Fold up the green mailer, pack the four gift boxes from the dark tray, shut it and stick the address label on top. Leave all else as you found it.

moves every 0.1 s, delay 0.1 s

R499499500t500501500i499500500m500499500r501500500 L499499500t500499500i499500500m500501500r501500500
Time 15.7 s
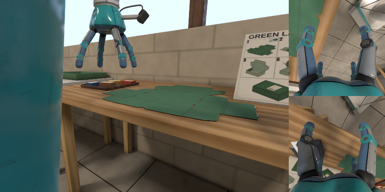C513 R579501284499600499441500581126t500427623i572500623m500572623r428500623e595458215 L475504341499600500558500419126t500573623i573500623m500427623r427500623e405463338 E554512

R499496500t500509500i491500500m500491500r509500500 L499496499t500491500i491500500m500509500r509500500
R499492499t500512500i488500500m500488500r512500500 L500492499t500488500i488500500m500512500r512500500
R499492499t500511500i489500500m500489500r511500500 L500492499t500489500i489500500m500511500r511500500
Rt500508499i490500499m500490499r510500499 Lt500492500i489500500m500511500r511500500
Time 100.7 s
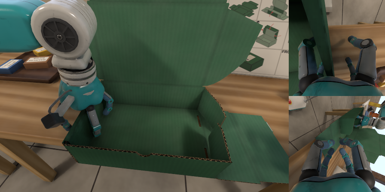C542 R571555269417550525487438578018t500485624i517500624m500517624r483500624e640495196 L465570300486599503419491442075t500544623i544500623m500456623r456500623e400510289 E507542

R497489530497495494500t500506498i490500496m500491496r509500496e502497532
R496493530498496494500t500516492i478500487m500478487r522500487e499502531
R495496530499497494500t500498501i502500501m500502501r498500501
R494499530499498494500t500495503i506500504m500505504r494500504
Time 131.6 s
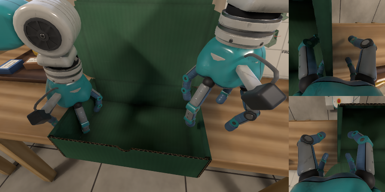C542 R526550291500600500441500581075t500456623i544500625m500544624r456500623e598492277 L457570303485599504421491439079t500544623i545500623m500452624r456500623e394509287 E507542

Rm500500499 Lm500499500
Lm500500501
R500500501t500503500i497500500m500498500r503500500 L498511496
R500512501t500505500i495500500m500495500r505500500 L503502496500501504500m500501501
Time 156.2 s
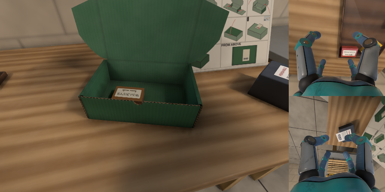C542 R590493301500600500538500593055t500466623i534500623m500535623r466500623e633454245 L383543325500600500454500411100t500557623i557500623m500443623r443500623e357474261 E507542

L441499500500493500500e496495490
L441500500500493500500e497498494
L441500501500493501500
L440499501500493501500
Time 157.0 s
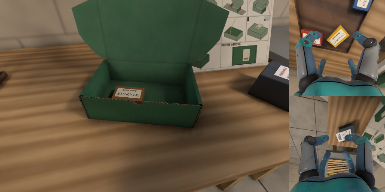C542 R590493301500600500538500593055t500466623i534500623m500535623r466500623e633454245 L342544327501600500471500404100t500557623i557500623m500443623r443500623e355473257 E507542

L500498499
hold
L500501499
L500515500
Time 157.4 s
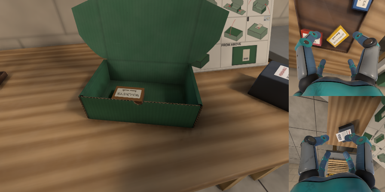C542 R590493301500600500538500593055t500466623i534500623m500535623r466500623e633454245 L342544327500600500470500404100t500557623i557500623m500443623r443500623e355473257 E507542

L500531500501500501500
L500538500
L499537500
L499532500
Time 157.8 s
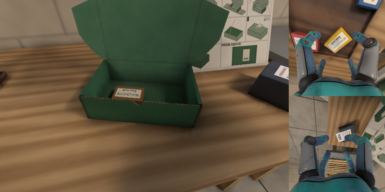C542 R590493301500600500538500593055t500466623i534500623m500535623r466500623e633454245 L342558327500600501471501404100t500557623i557500623m500443623r443500623e356479259 E507542

L499527500
L500521499
L500514499
L500506499
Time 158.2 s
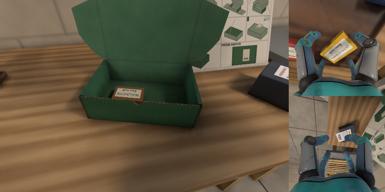C542 R590493301500600500538500593055t500466623i534500623m500535623r466500623e633454245 L342569327500600501470501404100t500557623i557500623m500443623r443500623e359487261 E507542

L500501500
hold
hold
Lt500496500i497500500m500504500r504500500
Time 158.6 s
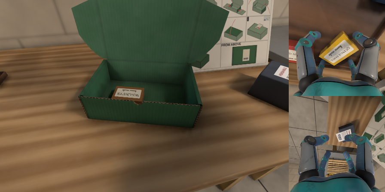C542 R590493301500600500538500593055t500466623i534500623m500535623r466500623e633454245 L342570327500600501471501404100t500557623i557500623m500443623r443500623e359488262 E507542

Li496500500m500505500
Lt500496500i496500500m500505500r504500500
Li496500500m500505500r504500500
Lt500498500i496500500m500505500r505500500
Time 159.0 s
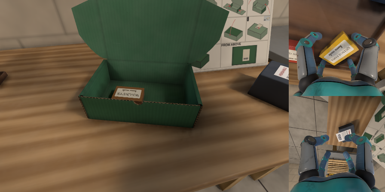C542 R590493301500600500538500593055t500466623i534500623m500535623r466500623e633454245 L342570327500600501471501404092t500553623i554500623m500447623r447500623e359488262 E507542

Lt500498500i496500500m500505500
Lt500497500i495500500m500505500r505500500
Lt500497500i495500500m500505500r505500500
Lt500497500i495500500m500505500r505500500
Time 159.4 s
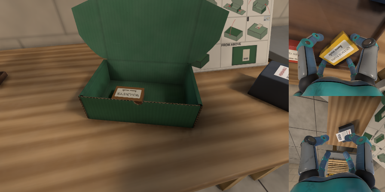C542 R590493301500600500538500593055t500466623i534500623m500535623r466500623e633454245 L342570327500600501471501404084t500550623i549500623m500452623r452500623e359488262 E507542

Lt500497500i495500500m500499500r505500500
Lt500502500i495500500m500499500r505500500
Li495500500r505500500
Li495500500r505500500
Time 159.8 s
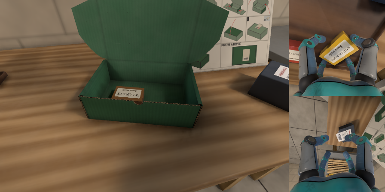C542 R590493301500600500538500593055t500466623i534500623m500535623r466500623e633454245 L342570327500600501471501404084t500550623i543500623m500452623r458500623e359488262 E507542

Li495500500r505500500
Li495500500r505500500
Li495500500r505500500
Li495500500r505500500
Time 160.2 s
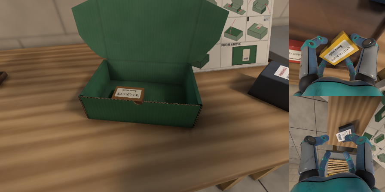C542 R590493301500600500538500593055t500466623i534500623m500535623r466500623e633454245 L342570327500600501471501404086t500551623i538500623m500452623r463500623e359488262 E507542

Li495500500r502500500
Li494500500r500500499
Li494500500r499500500
Li494500500
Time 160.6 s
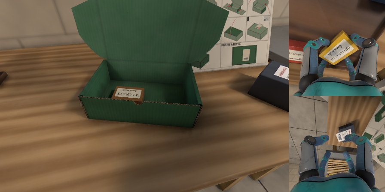C542 R590493301500600500538500593055t500466623i534500623m500535623r466500623e633454245 L342570327500600501471501404086t500551623i532500623m500452623r465500623e359488262 E507542

Lt500498500i498500499m500502500r502500500
Lt500494500i493500498m500508500r508500499
Lt500490500i489500496m500513499r513500497
Lt500489499i486500495m500515498r515500496
hold
L500496499t500491499
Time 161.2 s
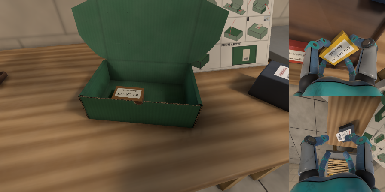C542 R590493301500600500538500593055t500466623i534500623m500535623r466500623e633454245 L342570327500600501471501404080t500548623i529500623m500454623r466500623e359488262 E507542

L500482499
L502466499
L510455499e491469492
L521453499
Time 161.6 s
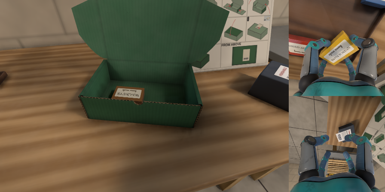C542 R590493301500600500538500593055t500466623i534500623m500535623r466500623e633454245 L343561327499600501471501404080t500548623i529500623m500454623r466500623e357484260 E507542

L535458499500499500500
L549467498
L555472498499498500500
L557474498
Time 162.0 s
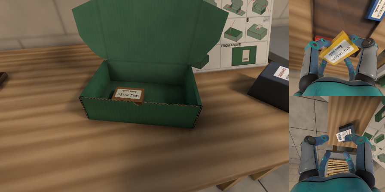C542 R590494301500600500538500593055t500466623i534500623m500535623r466500623e633454245 L360545326499600501472501404080t500548623i529500623m500454623r466500623e355472256 E507542

L558477498500498499500
L558480498500498499500
L559484498500498499500
L561486498
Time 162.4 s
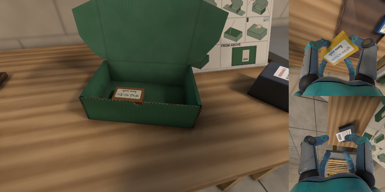C542 R590494301500600500538500593055t500466623i534500623m500535623r466500623e633454245 L385536325499600501474500403080t500548623i529500623m500454623r466500623e356470259 E507542

L561490497500498500500
L561493496e516511527
L561495492500498500500e519512528
L560495488500498499500e521511528
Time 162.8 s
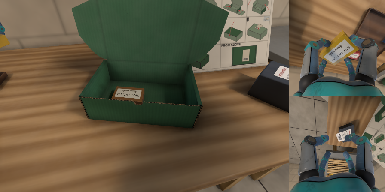C542 R590493301500600500538500593055t500466623i534500623m500535623r466500623e633454245 L412532323499600501477501403080t500548623i529500623m500454623r466500623e361474269 E507542

Re499497500 L559495482500498499500
L556497475
L554497471500498500500
L553499469
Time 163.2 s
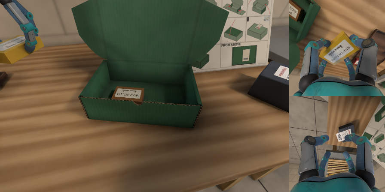C542 R590493301500600500538500593055t500466623i534500623m500535623r466500623e633453245 L437531314499600501479500402080t500548623i529500623m500454623r466500623e371479280 E507542

L556502477500498500500
L559506487500498499500
L560509497500498499500
L559510505500498500500
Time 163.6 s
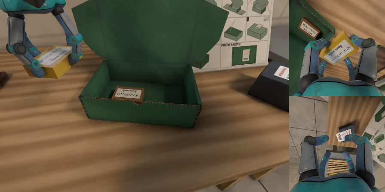C542 R590493301500600500538500593055t500466623i534500623m500535623r466500623e633453245 L462533306500600501482501402080t500548623i529500623m500454623r466500623e387486292 E507542

L558511512500498500500
L558512516
L557512518500499499500
L556512519500498499500
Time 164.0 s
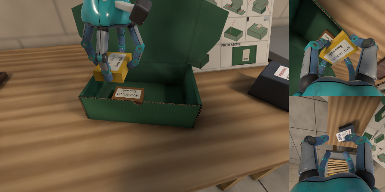C542 R590493301500600500538500593055t500466623i534500623m500535623r466500623e633453245 L487539311499600500485500401080t500548623i529500623m500454623r466500623e413491300 E507542

L556513520
L552512518501499500500
L531506511
L510501504
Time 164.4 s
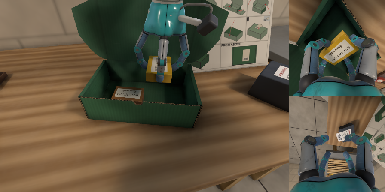C542 R590493301500600500538500593055t500466623i534500623m500535623r466500623e633453244 L510545319499600500487500401080t500548623i529500623m500454623r466500623e438492301 E507542

hold
hold
L500513501501499499500
L500528502
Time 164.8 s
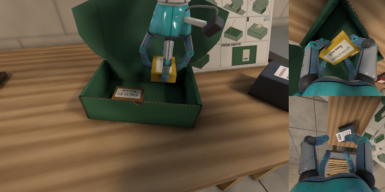C542 R590493301500600500538500593055t500466623i534500623m500535623r466500623e633453245 L511546320499600501487501401080t500548623i529500623m500454623r466500623e441492300 E507542

L499534501i488499496m501514498
L499533500
L500533499e504513494
L500531499
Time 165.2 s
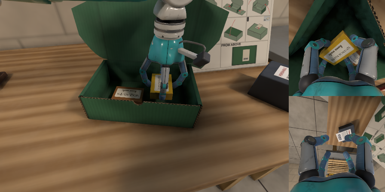C542 R590493301500600500538500593055t500466623i534500623m500535623r466500623e633453245 L511561320500600501488501401080t500548623i529500623m500455623r466500623e442499298 E507542

L499522499
L499513499
L500505500
hold
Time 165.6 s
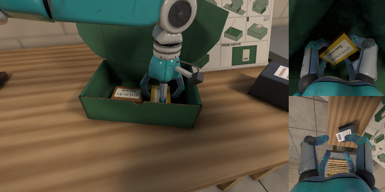C542 R590493301500600500538500593055t500466623i534500623m500535623r466500623e633453245 L511570320500600501488501401080t500548623i529500623m500455623r466500623e444503296 E507542

hold
Lt500493499i491500497m501510499r510499497
L499498499t500498500i497500499m500503500r504500499
L499490499t500501500i501500500m500499500r499500500
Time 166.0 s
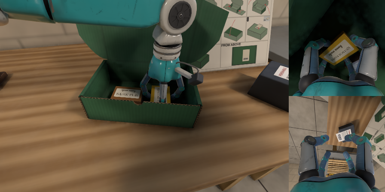C542 R590493301500600500538500593055t500466623i534500623m500535623r466500623e633453245 L511570320500600501488501401080t500548623i530500623m500454623r466500623e444503295 E507542

L500480499t500502500i502500500m500498500r498500500
L500464500t500503500i503500500m500497500r497500500
L500451499t500504500i504500500m500496500r496500500
L496447498t500502500i513500500m500497500r488500500
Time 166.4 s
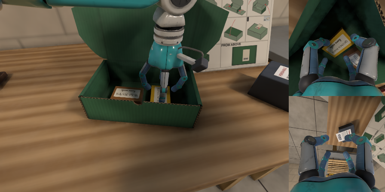C542 R590493301500600500538500593055t500466623i534500623m500535623r466500623e633453245 L511559320500600501488501401086t500551623i532500623m500452623r463500623e442500297 E507542

L489451497500499500500t500499500i515500500m500501500e484477510
L470467494499497500500t500496500r492500500e466486508
L451485490499496500500t500496500m500502500
L441495489500496500500
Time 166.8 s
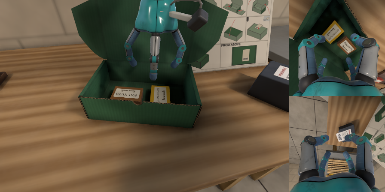C542 R590493301500600500538500593055t500466623i534500623m500535623r466500623e633453245 L501543319500600501491501400085t500550623i546500623m500451623r453500623e433491302 E507542

L440498488500496500500
L440500488499496501500i501500500
L441500488499496501500
L441500489500495500500
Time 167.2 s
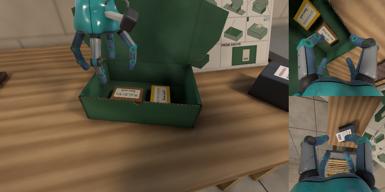C542 R590493301500600500538500593055t500466623i534500623m500535623r466500623e633453245 L475542314500600501497501400083t500549623i548500623m500452623r452500623e407493299 E507542

L440499489500495500500
L440499488499496500500e446487471
L440500488499496500500
L440500488500496500500
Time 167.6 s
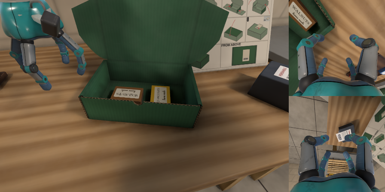C542 R590493301500600500538500593055t500466623i534500623m500535623r466500623e633453245 L449543310501600501504501400083t500549623i548500623m500452623r452500623e383490288 E507542

L440499488500496501500
L440499489500495501500
L440499489500495500500
L440499488500496500500
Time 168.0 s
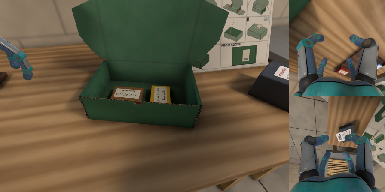C542 R590493301500600500538500593055t500466623i534500623m500535623r466500623e633453245 L423543305500600501511501401083t500549623i548500623m500452623r452500623e363481270 E507542

L440499488500496500500
L441499489500496500500
L441499489500496500500
L440499489500496500500
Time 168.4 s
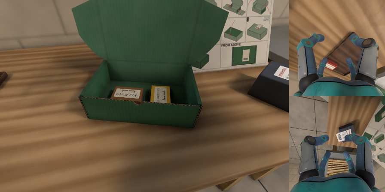C542 R590493301500600500538500593055t500466623i534500623m500535623r466500623e633453245 L397543301501600501517500401083t500549623i548500623m500452623r452500623e353465251 E507542

L440499489500495500500
L440499488500495501500
L440499488500496501500
L440499488500496500500
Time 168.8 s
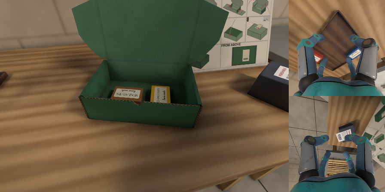C542 R590493301500600500538500593055t500466623i534500623m500535623r466500623e633453245 L370544296500600500524500403083t500549623i548500623m500452623r452500623e352450239 E507542

L440499489500496500500
L440499489500496500500
L445499489500496500500
L466499493
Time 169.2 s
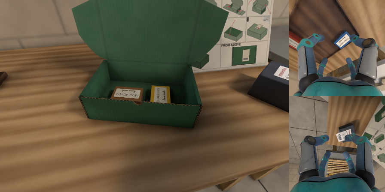C542 R590493301500600500538500593055t500466623i534500623m500535623r466500623e633453245 L344544292501600500530500405083t500549623i548500623m500452623r452500623e354445236 E507542

L489499497
hold
hold
L501516497500500501500t500503500i504500500m500497500r496500500
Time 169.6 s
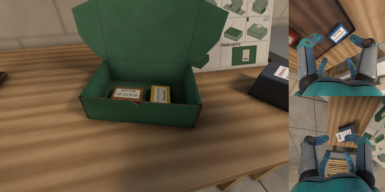C542 R590493301500600500538500593055t500466623i534500623m500535623r466500623e633453245 L339544291501600500531500405083t500549623i548500623m500452623r452500623e353445235 E507542

L501532495
L501539494m500497500
L500536495500500501500
L501532496
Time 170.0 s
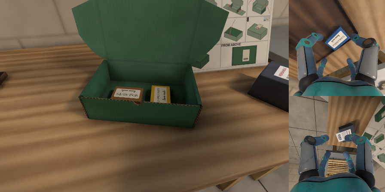C542 R590493301500600500538500593055t500466623i534500623m500535623r466500623e633453245 L339558289500600500531500405089t500551623i551500623m500449623r449500623e352452237 E507542

L500528498
L500521499
L500514499
L500507499
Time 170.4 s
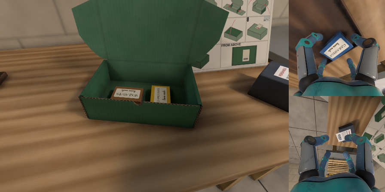C542 R590493301500600500538500593055t500466623i534500623m500535623r466500623e633453245 L339569288500600500531500405089t500551623i551500623m500449623r449500623e350461240 E507542

hold
hold
hold
Lt500494500i491500500m500509500r508500500
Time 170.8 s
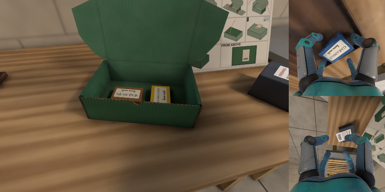C542 R590493301500600500538500593055t500466623i534500623m500535623r466500623e633453245 L339570288499600500531500405089t500551623i551500623m500449623r449500623e350463240 E507542

L500496500i489500500m500511500r511500500
L500486500i494500500m500506500
L500477500t500497500i495500500m500505500r505500500
L501482500t500496500i497500500r503500500
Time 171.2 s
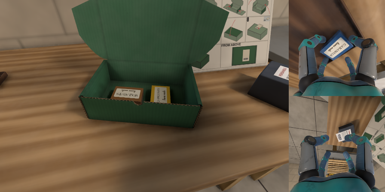C542 R590493301500600500538500593055t500466623i534500623m500535623r466500623e633453245 L339567288499600500531500405075t500546623i543500623m500457623r458500623e350461239 E507542

Lt500495500
Lt500498500i497500500m500503500r503500500
Lt500495500i491500499m500509499r509500499
L500498499t500499500i499500500m500501500r499500500
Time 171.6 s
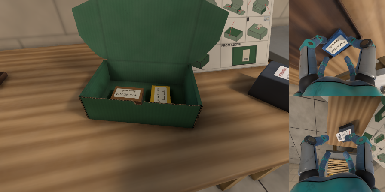C542 R590493301500600500538500593055t500466623i534500623m500535623r466500623e633453245 L339564288499600500531500405068t500542623i540500623m500460623r460500623e351458239 E507542

L501498499499500499500t500502500i504500500m500496500r495500500
L502499499t500508501i511500501m500489501r489500501
L502499499t500510500i512500500m500488500r488500500
Li509500500m500491500
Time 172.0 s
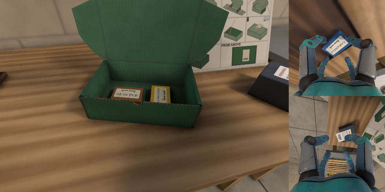C542 R590493301500600500538500593055t500466623i534500623m500535623r466500623e633453245 L340564288500600499531499405075t500545623i543500623m500456623r456500624e351458239 E507542

hold
L500500499
L500506499
L500511500
